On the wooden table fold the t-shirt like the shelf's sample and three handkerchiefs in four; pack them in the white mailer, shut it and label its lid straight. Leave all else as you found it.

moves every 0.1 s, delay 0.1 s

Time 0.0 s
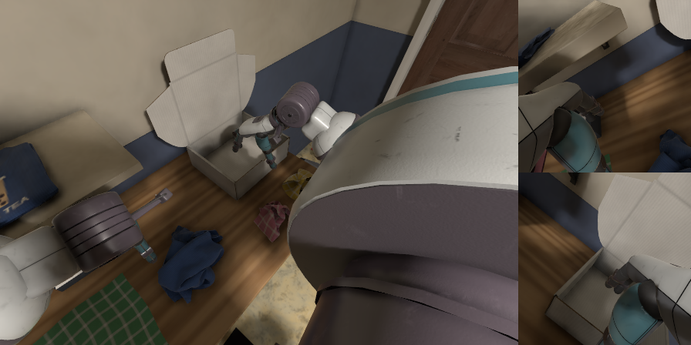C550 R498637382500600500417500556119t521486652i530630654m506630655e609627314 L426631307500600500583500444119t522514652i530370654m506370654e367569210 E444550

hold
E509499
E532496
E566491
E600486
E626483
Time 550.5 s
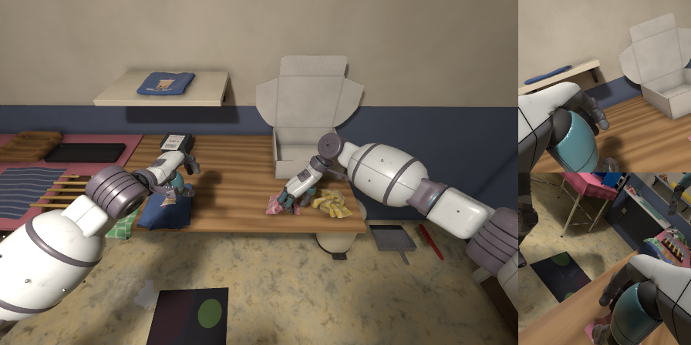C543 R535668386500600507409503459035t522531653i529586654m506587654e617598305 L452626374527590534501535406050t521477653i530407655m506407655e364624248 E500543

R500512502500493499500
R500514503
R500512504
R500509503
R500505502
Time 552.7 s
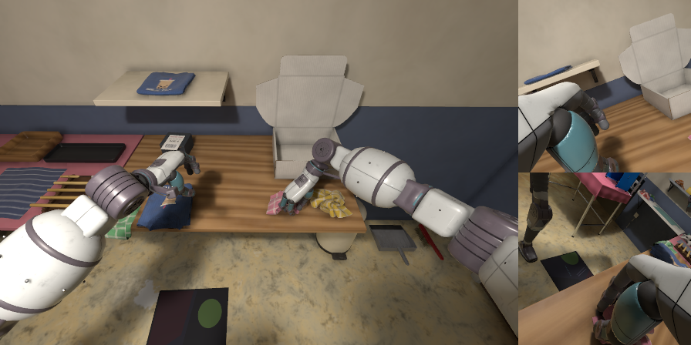C543 R535675388500600508412504453013t522540653i530572655m506573655e613600307 L452626374528590534501535407050t521477653i530407655m506407655e364623248 E500543

R500501500t500504500i500495500m500495500
Rt500504500i500495500m500495500
R500501501t500504500i500494500m500495500
Rt500504500i500494500m500495500
Rt500505500i500494499m500494500
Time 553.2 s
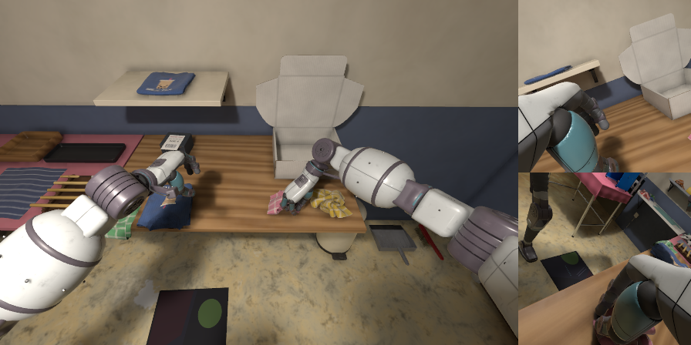C543 R535676388500600508412504453000t521546653i530565655m506565655e612600307 L452626374528590534501535407050t521477653i530407655m506407655e364623248 E500543

Rt500505500
Rt500505500
Rt500506500
Rt500507499
Rt500504499m500498499
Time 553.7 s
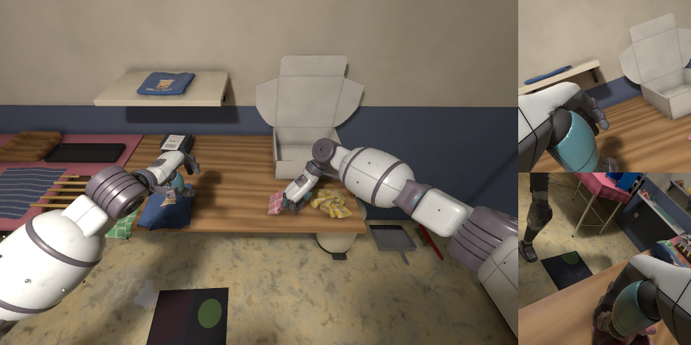C543 R535676388500600508412504453000t521549654i530564655m505562655e612600307 L452626374528590534501535407050t521477653i530407655m506407655e364624248 E500543

Rt501509497i499494498m501496498
Rt501514495i499490496m501495497
Rt501517494i499488496m501494497
hold
R500498500
R499492499500500501500e505495500
R498483499501501502500e508492499
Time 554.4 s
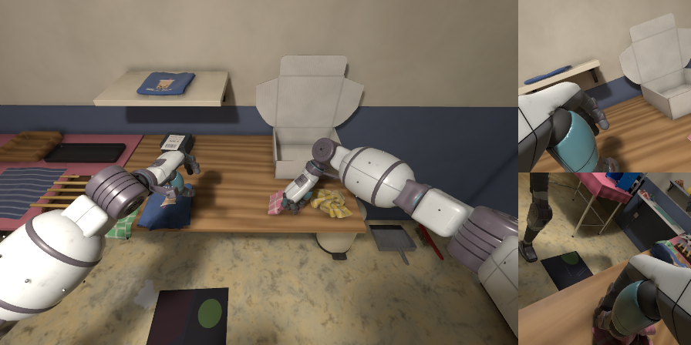C543 R535674388500600508412504453000t521550654i530563655m506561655e613600307 L452626374528590534501535406050t521477653i530407655m506407655e364623248 E500543

R497473499501503503500e511491497
R494466499501504504500e513492496
R493465498501508505500e516494493
R493466498501511506500e518495490
R492465499501514507500e519495488
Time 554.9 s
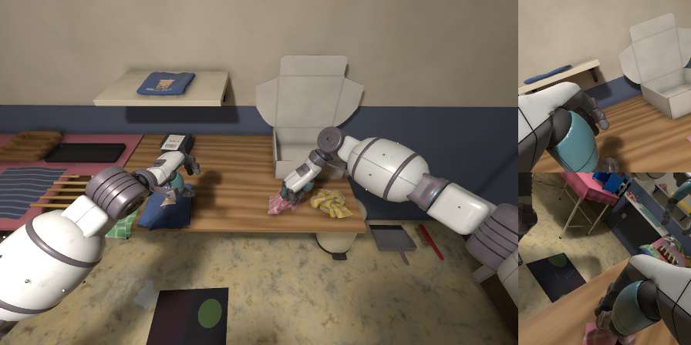C543 R532658388494599511407498464000t521550654i530563655m506561655e621596304 L452626374528590534501536407050t521477653i530407655m506407655e364623248 E500543

R492468498501516507500e519496486
R491470497501517507500e519497486
R491469498502516507500
R491471497501516507500
R491470498501516507500
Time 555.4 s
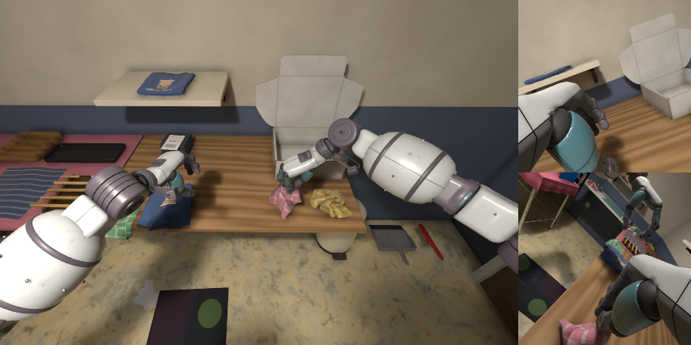C543 R527641387486598516401487492000t521550654i530563655m506561655e630594297 L452626374528590534501535406050t521477653i530407655m506407655e364624248 E500543

R491470498502516507500
R490471497502516507500
R491471497501517507500
R491472498501517507500
R492474498501516507500e511493492
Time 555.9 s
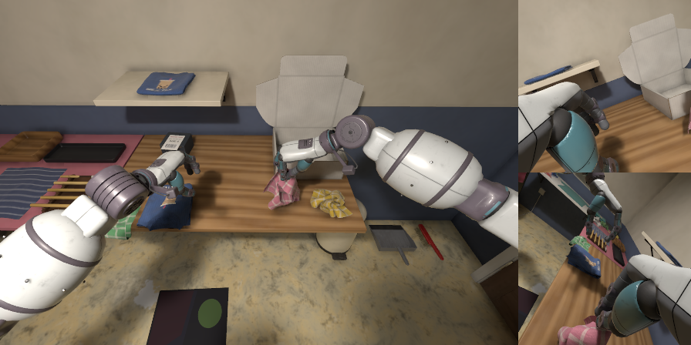C543 R522626386481595523405476522000t521550654i530563655m506560655e637591292 L452626375528590534501535407050t521477653i530407655m506407655e364624248 E500543

R492475498501515509500e510495492
R493476498500514510500
R492478497500514510500
R492477497500515510500
R493478497500515510500
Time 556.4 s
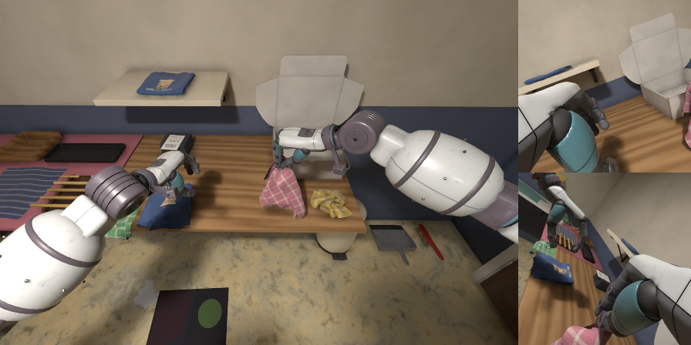C543 R517613385473592529420461545000t522550654i530563655m506560654e641591287 L452626374528590534501535407050t521477653i530407655m506407655e364623248 E500543

R493479497500514510500
R492479498500514510500
R492478498500515510500
R492478497500515510500
R492478497500515510500
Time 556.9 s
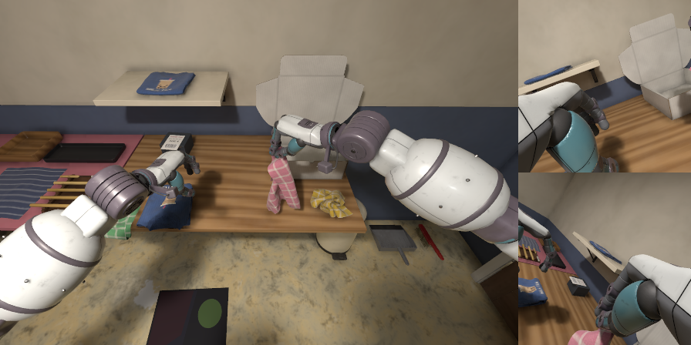C543 R513601384465586537442449564000t522551654i530563655m506560654e638599284 L452626374528590534501535406050t521477653i530407655m506407655e364623248 E500543

R492479497500515510500
R491479497500515509500
R492480498500514509500
R493483498500512508500
R495488498500509505500
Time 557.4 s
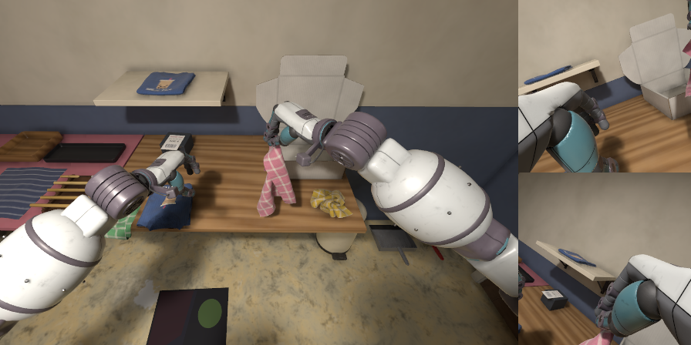C543 R510590383461580545469442575000t522551654i530563655m506560654e628613283 L452626374528590534501535406050t521477653i530407655m506407655e364623248 E500543

R497494499500505502500
hold
hold
hold
R500500500
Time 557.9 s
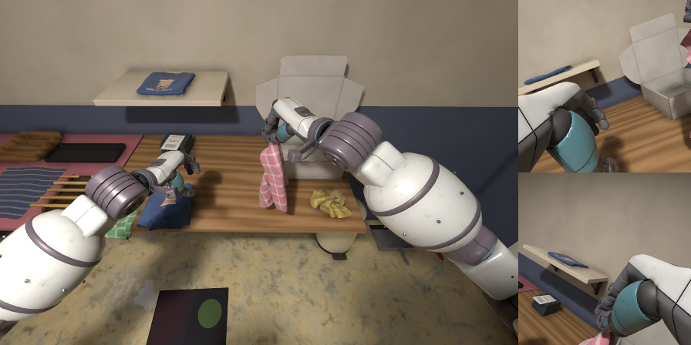C543 R509588382461579547474441577000t522551654i530563655m506559654e625615284 L452626374528590534501535407050t521477653i530407655m506407655e364623248 E500543

hold
hold
hold
hold
hold
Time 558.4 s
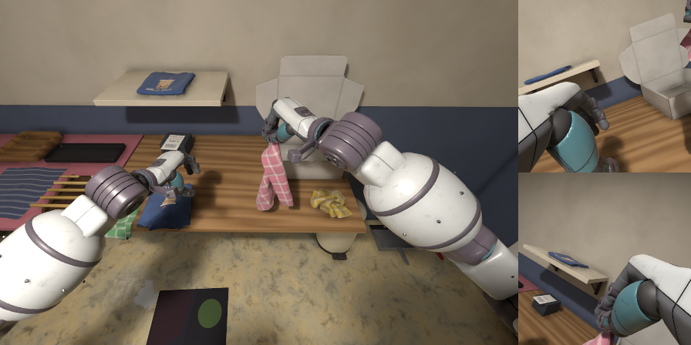C543 R509588382461579547474441577000t522551654i530563655m506559654e625615284 L452626374528590534501535407050t521477653i530407655m506407655e364623248 E500543

hold
R499500500
hold
hold
hold
